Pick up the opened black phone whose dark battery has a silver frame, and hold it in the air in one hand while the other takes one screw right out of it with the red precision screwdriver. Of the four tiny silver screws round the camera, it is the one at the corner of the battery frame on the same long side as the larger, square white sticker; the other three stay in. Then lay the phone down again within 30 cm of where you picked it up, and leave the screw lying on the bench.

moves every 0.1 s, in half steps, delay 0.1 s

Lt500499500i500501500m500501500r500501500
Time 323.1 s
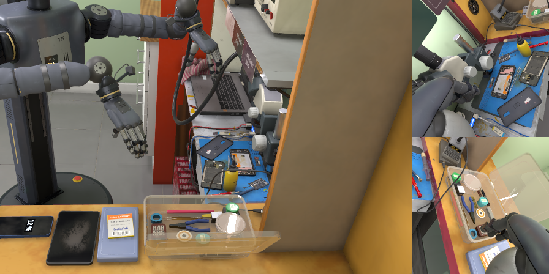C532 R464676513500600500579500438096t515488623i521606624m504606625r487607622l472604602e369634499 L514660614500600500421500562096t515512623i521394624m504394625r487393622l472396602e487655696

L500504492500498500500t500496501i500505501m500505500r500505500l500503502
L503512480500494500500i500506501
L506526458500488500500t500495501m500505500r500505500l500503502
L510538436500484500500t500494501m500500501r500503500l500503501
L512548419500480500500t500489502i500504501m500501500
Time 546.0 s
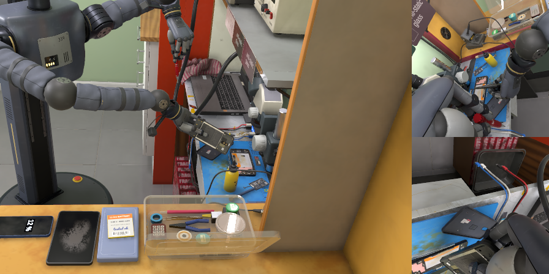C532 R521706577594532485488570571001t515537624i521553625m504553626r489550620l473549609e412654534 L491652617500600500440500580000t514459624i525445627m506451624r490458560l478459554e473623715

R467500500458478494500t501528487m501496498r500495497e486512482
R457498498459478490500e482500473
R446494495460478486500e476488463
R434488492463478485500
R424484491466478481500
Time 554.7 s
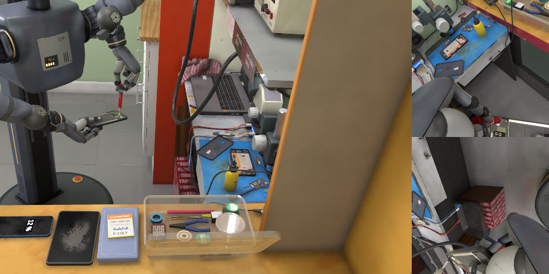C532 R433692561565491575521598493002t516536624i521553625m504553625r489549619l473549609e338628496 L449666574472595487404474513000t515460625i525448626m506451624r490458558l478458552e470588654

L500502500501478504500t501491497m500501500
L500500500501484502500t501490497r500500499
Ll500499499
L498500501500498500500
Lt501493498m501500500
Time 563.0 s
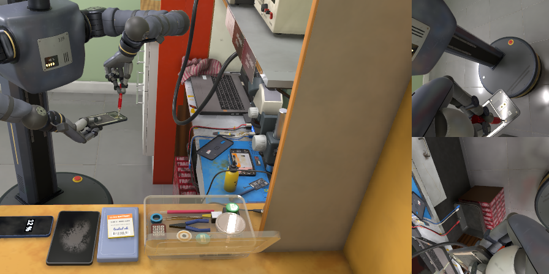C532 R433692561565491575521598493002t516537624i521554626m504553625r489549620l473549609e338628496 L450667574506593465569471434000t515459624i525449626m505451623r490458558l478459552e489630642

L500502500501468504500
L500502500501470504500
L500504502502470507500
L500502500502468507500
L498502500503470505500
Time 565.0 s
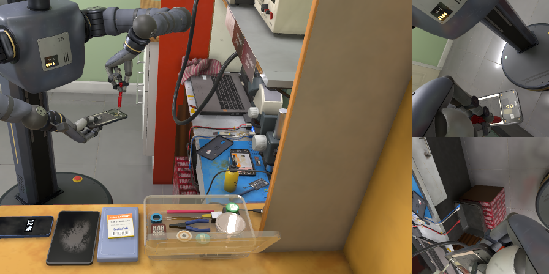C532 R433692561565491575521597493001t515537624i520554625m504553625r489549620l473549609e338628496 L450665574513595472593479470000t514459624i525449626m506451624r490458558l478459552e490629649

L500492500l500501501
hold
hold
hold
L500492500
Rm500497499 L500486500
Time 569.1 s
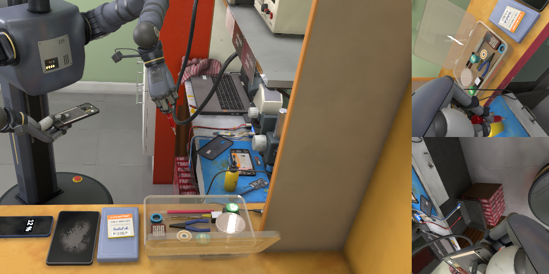C532 R413681542566485573523597500001t515537624i521553625m503553626r488550620l473549609e296646507 L489661538539588526489476596000t515459624i525449626m506450624r490458559l479460553e470603628

R500554500e502544499 L500554500e502548499
R500548500e500542500 L500550502e502546500
R500544500e500542500 L500544502e500544500
R500542500e500544500 L500542502e500544500
R500542500e498546501 L500542500e500542500
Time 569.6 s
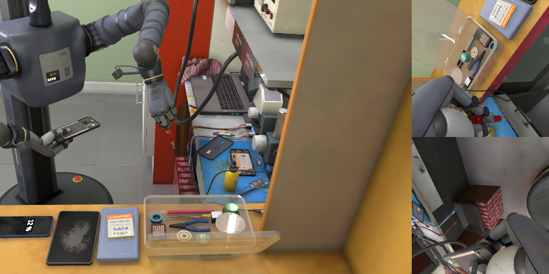C532 R413694542566484573523597500001t515537624i521553625m503553626r488550620l473549609e297658507 L489675538539588526488476596000t515459624i525449626m506450624r490458559l479460553e471615628

R500540500e498544501 L500540500e500540500
R500532502e498540501 L500532500e498538500
R500516502e497532503 L500516502e496528501
Le498510501
hold
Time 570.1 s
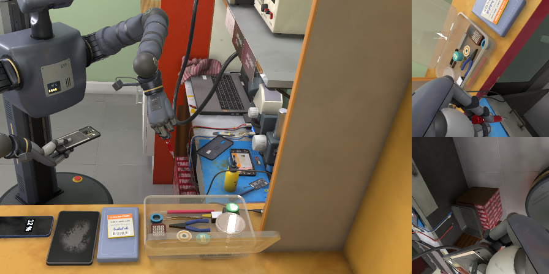C532 R413702542566484573523597500001t515537624i521553625m503553626r488550620l473549609e296669508 L489683538539588526489476596000t515459624i525449626m506450624r490458559l479460553e470625628

L500500500
hold
hold
L502504499499500496500
L507508496499500489500
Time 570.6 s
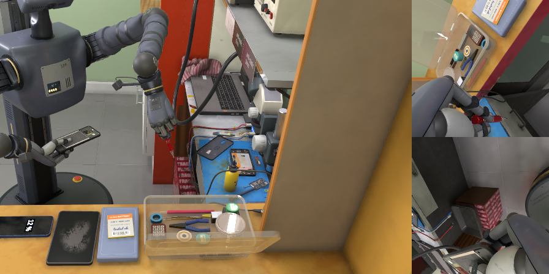C532 R413702542566484573523597500001t515537624i521553625m503553626r488550620l473549609e296669508 L489683538539588526488476596000t515459624i525449626m506450624r490458559l479460553e470625628

L516516492500500482500
L528526488501500471500e499514481
L535538482499500461500e504530476
L543548478499502454500e506540468
L545556476500502449500e505550462
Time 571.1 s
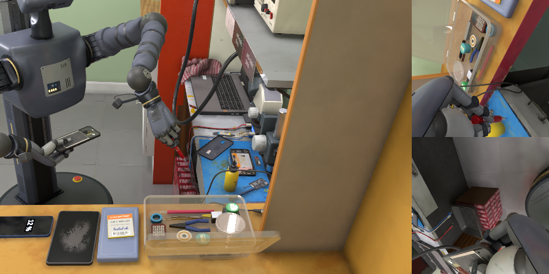C532 R413702542566484573523597500001t515537624i521553625m503553626r488550620l473549609e296669508 L497689535560575526483480597000t515459624i525449626m506450624r490458559l479460553e470628624

L543562478501500447500t501493498m500501499e504564458
L539568477501500447500i497506498m500502499e503578455
R500498500 L537574476501502447500t501492498r500500499l500499499e499588452
L532576479500502449500e499600456
L529574483500502451500e495608462
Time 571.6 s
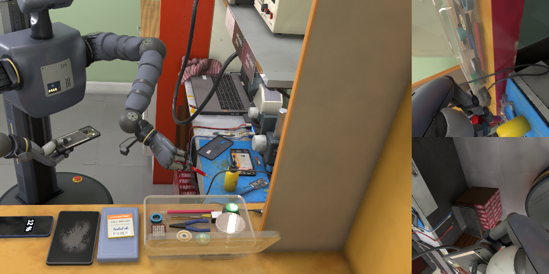C532 R413702542566484573523597500001t515537624i521553625m503553626r488550620l473549609e296669508 L509705528589539526476489597000t515458624i525448626m506450624r490458559l479459553e470647613

L528568486501500455500e492610473
Re500500502 L525560490500500457500e487606478
L520552495501500461500e482596483
L517542496501502469500e483580487
L513530497501502478500t501494498i498506498e485560494
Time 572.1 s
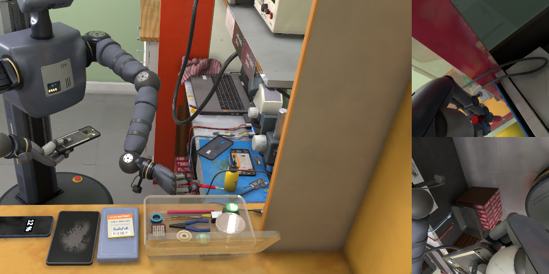C532 R413702542566484573523597500001t515537624i521553625m503553626r488550620l473549609e296669508 L516721525596502526474498596000t515458624i525448626m506450624r490458558l478459553e467675605

L508520500500500484500t501495498i498505498m500501500e486542497
L504512501l500500501e491524496
Lr500500501e498510500
L500500500500502500500l501501501
hold
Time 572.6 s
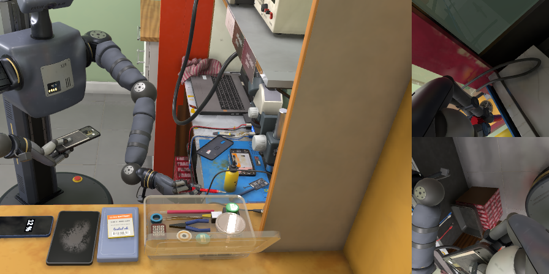C532 R413702542566484573523597500001t515537624i521553625m503553626r488550620l473549609e296669508 L517724525596493526474501597000t514459624i525449626m506451624r490458559l478459553e464685604

Rm501496498r501494497
L502500500500500498500
L506506501
L508510502500500498500e499520504
L510510502e500522506
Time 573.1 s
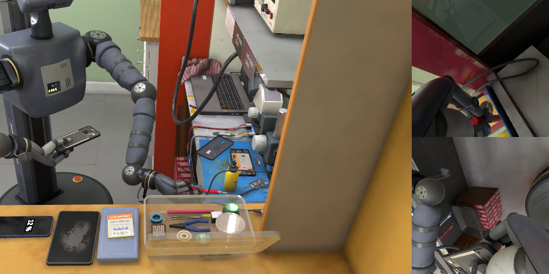C532 R413702542566484573523597500001t515537624i521553625m504553626r488550620l473549609e296669508 L518725525596492525475501597000t514459624i525449626m506451624r490458559l479460554e465685604

L507510504e501520504
L503510503e500516502
L502508500e498514501
L502504500e500514502
hold
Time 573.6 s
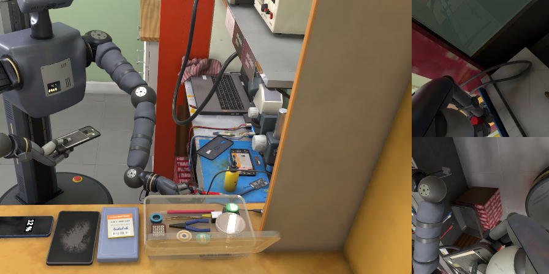C532 R413702542566484573523597500001t515537624i521553625m504553626r488550620l473549609e296669508 L520728525596491526474501597000t514459624i525449626m506451624r490458559l479460554e464690606

hold
Lt501497499i499502499m500498501
Lt501501500i500499500m500498500l501500500
Lt502502500
hold
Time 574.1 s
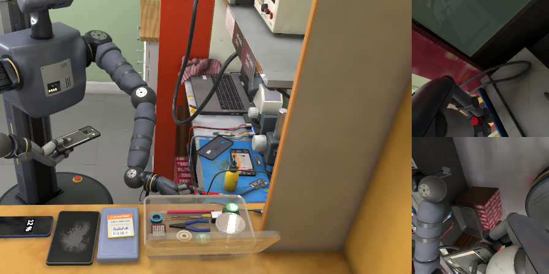C532 R413702542566484573523597500001t515537624i521553625m504553626r488550620l473549609e296669508 L520728525596491526474501597000t515460625i525449626m505450624r490458559l479460554e464691606

hold
Lt500502500i499500500
Lt499503500i499500500
Li500501500
Lt498504500i500501500m501498500
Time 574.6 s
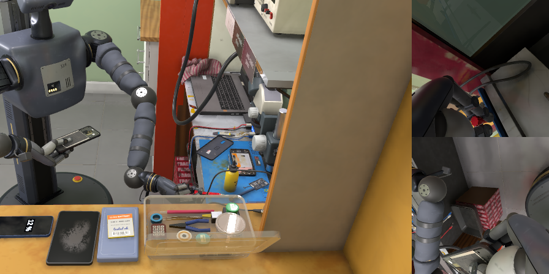C532 R413702542566484573523597500001t515537624i521553625m504553626r488550620l473549609e296669508 L520728525596491526474501597000t516463624i525448626m506449624r490458559l479460554e464691606

Lt498504500
Lt499505501
Lt499505501i499501500m501498500
Lt499505501
Lt499504500
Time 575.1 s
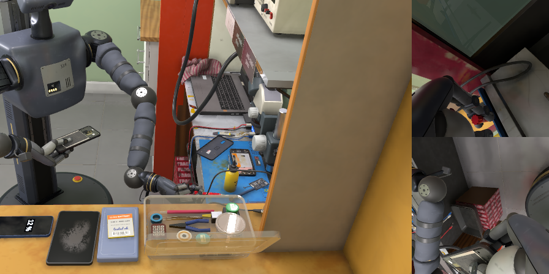C532 R413702542566484573523597500001t515537624i521553625m504553626r488550620l473549609e296669508 L520728525596491526474501597008t514469625i527447627m506447624r490458559l479460554e464691606

Lt499503500m501498500
Lt500502500
L500500502500498500500t500500499m501492500
L500500502500494500500i499503499
L498500501500492500500m500492500e487516495
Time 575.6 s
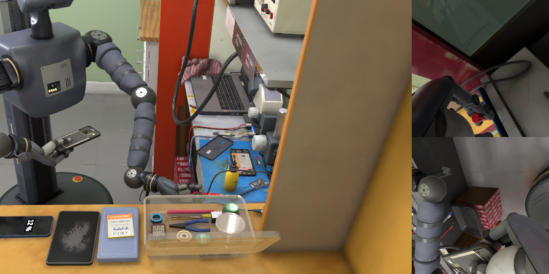C532 R413702542566484573523597500001t515537624i521553625m504553626r488550620l473549609e296669508 L520728525596491527473501596013t513473625i527445627m507443624r490458559l479460554e464691606

L498500501500492500500m501489502e486520497
L500502502500494500500m501487504
Lm502486504
Rt502528487r501493496 Lm503486503
Lm502488501
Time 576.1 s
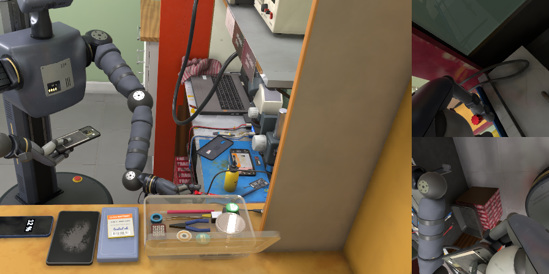C532 R413702542566484573523597500001t515537624i521553625m504553626r488550620l473549609e296669507 L519728526595491532468501595020t513472624i526448626m508426627r490458559l479460554e461695605

L501498502m501490500
Lm500495499
hold
hold
Lm494494498
hold
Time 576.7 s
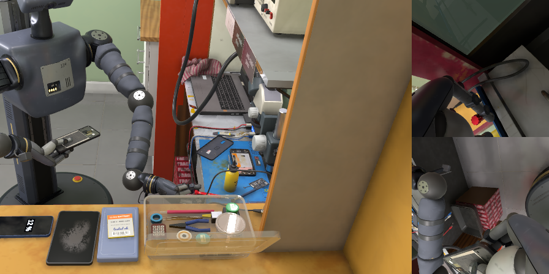C532 R413702542566484573523597500001t515537624i521553625m504553625r488549619l473549609e296669507 L519728526595491531468501595026t513472624i526449626m510415627r490458559l479460554e462694605

hold
hold
hold
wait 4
L498500500t502505500i499484501m502519500r500500504l500501504
Li498480500
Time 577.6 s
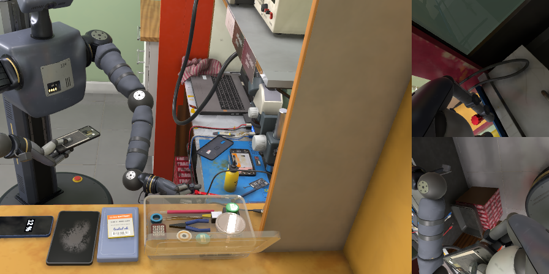C532 R413702542566484573523597500001t515537624i521553625m504553625r488549619l473549609e296669507 L519728526595491531468501595029t513472624i526448626m504409625r490458559l479460554e462694605

L499502498r500500504e497512503
L497504497500502500500i499490499l500500502e500516506
L496506499500508502500i499494499m501505499r500500502l500500502e515508516
L496502499499514504500e527500525
L496500499500520508500i498496500m502505499r500501501
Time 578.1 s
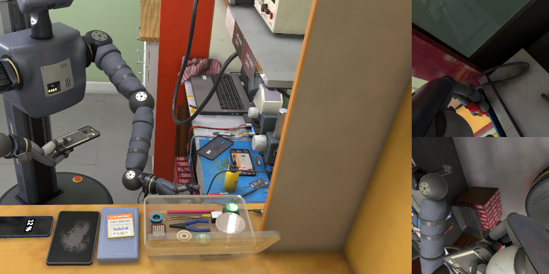C532 R413702542566484573523597500001t515537624i521553625m504553625r488549619l473549609e296669508 L519729525596492528472501596034t515477624i525429625m505427626r490458564l479461559e463696606

L496498499500524508500r500501501e545492542
L496498499500526508500
L498496501500526510500i499502500m501499500r500501501
L498494501498526508500i500503500m500498501
L500494502499526506500
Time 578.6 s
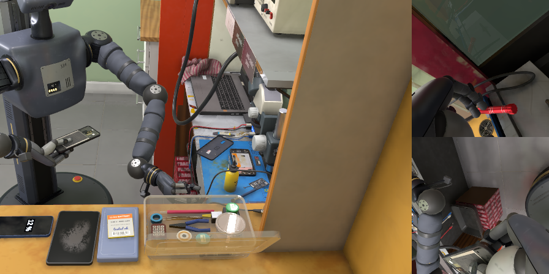C532 R413702542566484573523597500001t515537624i521553625m504553625r488549619l473549609e296669508 L518728524600500505495500600034t515477624i523427625m507431625r490460566l479461559e474694617

L500498502501524504500i501502500
L501496504500522502500
L499498504500516500500
L501500502500510500500
L500500500
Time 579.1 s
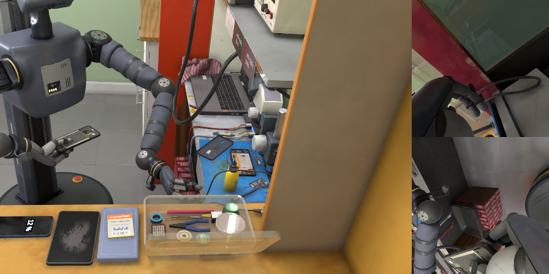C532 R413702542566484573523597500001t515537624i521553625m504553625r488549619l473549609e296669508 L517728524599503486514500599033t515477624i524429625m507429626r490460566l479461559e481691626

hold
hold
hold
hold
hold
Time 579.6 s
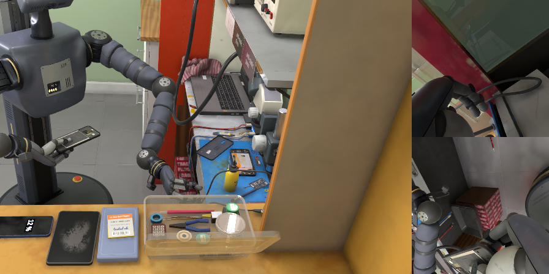C532 R413702542566484573523597500001t515537624i521553625m504553625r488549619l473549609e296669507 L518728524599503485515500599033t515477624i524429625m507429626r490460566l479461559e481690627

hold
hold
hold
hold
hold
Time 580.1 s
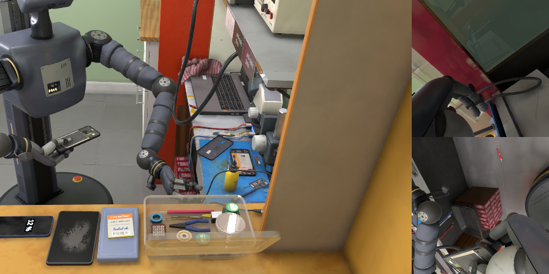C532 R413702542566484573523597500001t515537624i521553625m504553625r488549619l473549609e296669508 L518728524599503485515500599033t515477624i524429625m507429626r490460566l479461559e481690627

hold
Rr501495497
hold
hold
hold
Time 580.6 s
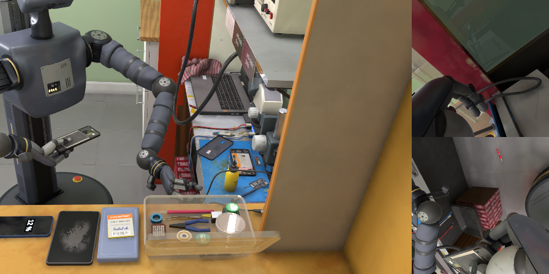C532 R413702542566484573523597500001t515537624i521553625m504553625r489549619l473549609e296669508 L518728524599503485515500599033t515477624i524429625m507429626r490460566l479461559e481690627

Rr500496498
hold
hold
L495494503
Rr501495497 L488488507
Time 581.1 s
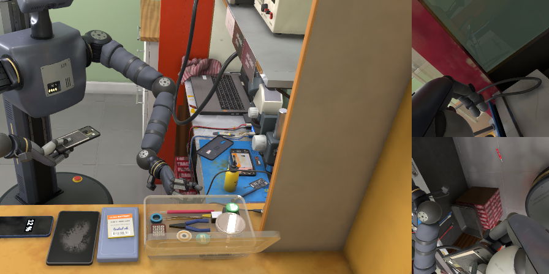C532 R413702542566484573523597500001t515537624i521553625m504553625r488550619l473549609e296669508 L518728524599503485515500599033t515477624i524429625m507429626r490460566l479461559e481690627

L483476512499500504500
L477464517498496508500e513476514
L477452519493490519500e514468512
L479446519490486531500
L487442519489482536500
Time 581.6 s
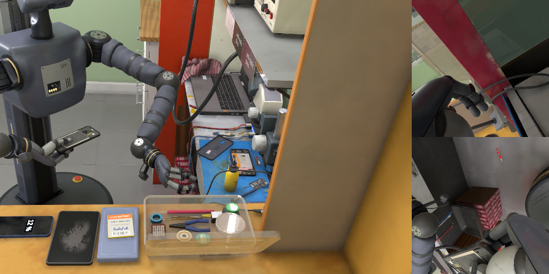C532 R413702542566484573523597500001t515537624i521553625m504553625r489550619l473549609e296669508 L512719528599513489510505599033t515477624i524429625m507429626r490460566l479461559e484686630

Rr500496498 L491444520488482538500
L494456515490486531500
L496470509493490519500
L497486503498494510500
hold
